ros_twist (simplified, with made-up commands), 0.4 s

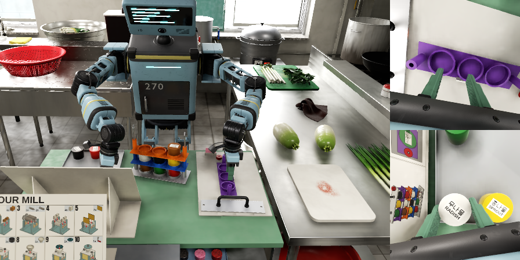R 625 -233 911, 7 -29 -96, -97 -24 0, 55. L 596 293 910, -1 0 -100, -100 0 1, 46. Base. Camera 1737 84 1733, -88 4 -47, 4 100 3

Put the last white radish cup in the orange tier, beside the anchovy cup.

right_twist: {linear: {x: -0.025, y: 0.080, z: 0.111}, angular: {x: 0.11, y: 0.11, z: 0.69}}
right_gripper: {position: 0.049}
left_twist: {linear: {x: 0.000, y: 0.000, z: 0.000}, angular: {x: 0.00, y: 0.00, z: 0.00}}
left_gripper: {position: 0.046}
cmd_vel: {linear: {x: 0.000, y: 0.000}, angular: {z: 0.000}}
